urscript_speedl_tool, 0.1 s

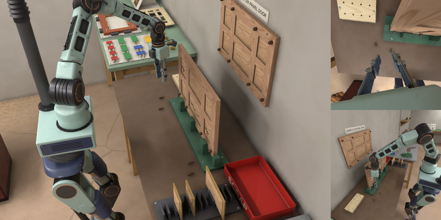R -65 981 1534, 3 100 2, 59 0 -80, 38. Base. Camera 1953, -3 62 79, 100 5 0

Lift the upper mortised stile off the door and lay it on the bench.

speedl(in_tool([-0.023, 0.091, -0.153, -0.02, 0.01, -0.69]), a=5)
rq_move(184)
set_base([0.000, 0.000, 0.00])
